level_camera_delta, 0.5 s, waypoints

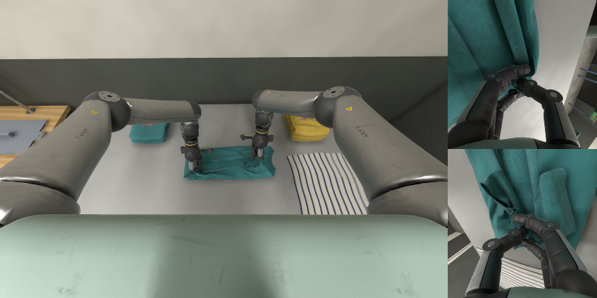R 174 743 372, 0 91 -41, 4 41 91, 0, tips 0 2 140, 23 -6 141, 0 15 149, -23 -5 141. L -144 750 302, 0 87 -50, -13 -50 -86, 0, tips 0 -1 140, 23 3 142, 0 -15 149, -23 4 142. Base. Head 0 60. Camera 1586, 0 87 49, 100 0 0

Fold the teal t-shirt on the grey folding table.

R500503500500500501500t500511493i500500500m500478491r500500500 L501502501500500500501t500489493i500501499m500520491r500501500 B500500500 E500499
